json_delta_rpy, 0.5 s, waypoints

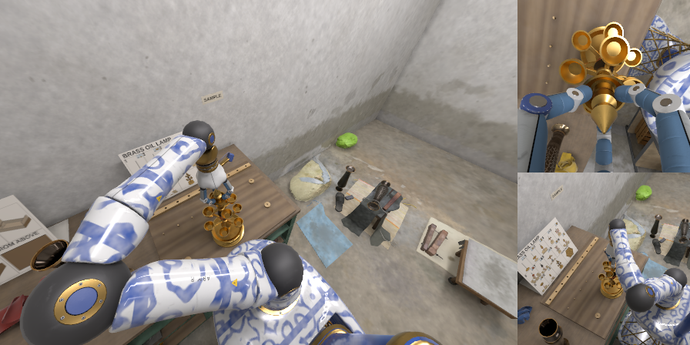R 366 11 314, 0 0 -100, -98 20 0, 29, tips 0 -23 146, 20 11 146, -19 11 146. Base. Camera 3 104 825, 53 -40 -75, -60 -80 0

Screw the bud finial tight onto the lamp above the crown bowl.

{"arm": {"position": {"x": -0.2, "y": -0.2, "z": 0.6}, "rotation": {"roll": -0.1, "pitch": -0.2, "yaw": 65.1}, "grip": 0.25, "thumb": {"thumb_x": 0.0, "thumb_y": -2.3, "thumb_z": 0.0}, "index": {"index_x": 1.6, "index_y": 0.5, "index_z": 0.0}, "middle": {"middle_x": -4.5, "middle_y": 2.5, "middle_z": 0.0}}, "base": {"forward": 0.2, "left": -0.3, "turn_left": 0.0}}
